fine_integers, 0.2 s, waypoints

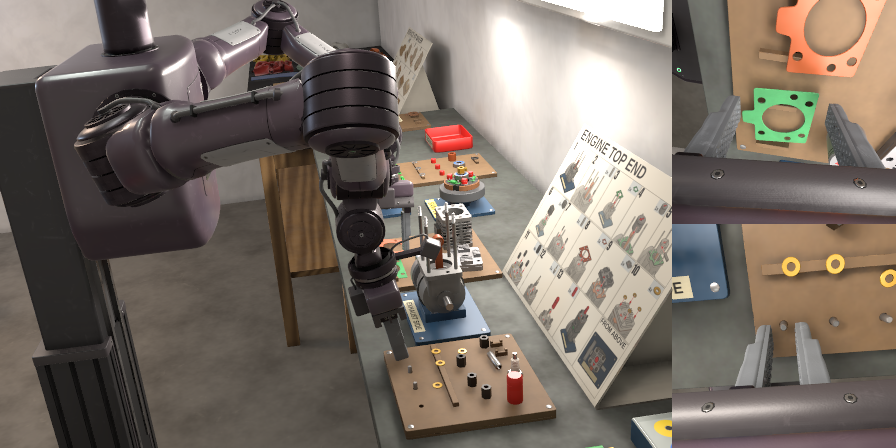R 384 -127 23, 19 0 -98, 2 -100 0, 18. L 411 210 39, -7 -22 -97, 100 4 -8, 70. Base. Camera 278 -1108 630, 3 93 -38, 99 -8 -11
38435,-12688,2326,31263,276,2982,1800,41109,21039,3915,20845,21892,-3105,7000,0,0,0

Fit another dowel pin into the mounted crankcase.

38475,-12723,1866,31266,269,3007,1800,41088,21034,3921,20847,21891,-3103,7000,0,-1,0
